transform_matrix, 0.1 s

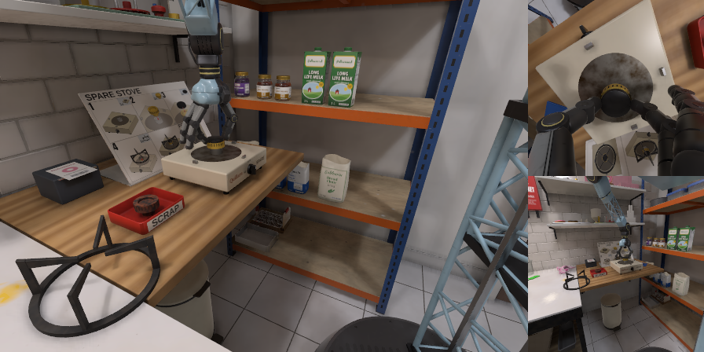R 619 -402 132, 0 0 -100, 78 63 0, 46, tips 0 -36 175, 30 95 176, 0 33 177, -30 94 176. Base. Camera 379 395 379, 9 -90 -43, -99 -10 1
matrix: -0.632 0.775 -0.002 0.619 0.775 0.632 0.000 -0.402 0.002 -0.002 -1.000 0.132; gripper: 0.046; thumb: 0.000 -0.036 0.175; index: 0.030 0.095 0.176; middle: 0.000 0.033 0.177; ring: -0.030 0.094 0.176
base: 0.000 0.000 0.000

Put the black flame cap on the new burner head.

matrix: -0.632 0.775 -0.003 0.619 0.775 0.632 0.000 -0.402 0.002 -0.002 -1.000 0.132; gripper: 0.040; thumb: 0.000 -0.035 0.175; middle: 0.000 0.032 0.177
